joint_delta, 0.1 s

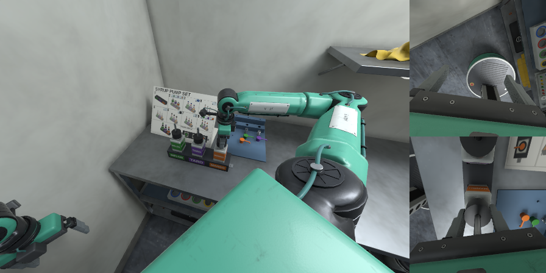R joints 68 84 -69 131 -93 90 1, 403 -392 172, 0 0 -100, 71 -71 0, 46. L joints 53 53 -59 129 73 -103 68, 437 232 119, 0 0 -100, 0 -100 0, 110. Torso joints 676. Base. Head -40 44. Camera 117 -53 630, 55 -46 -70, -64 -77 0

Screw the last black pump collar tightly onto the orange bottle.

R489501510499503500778496 B500500500
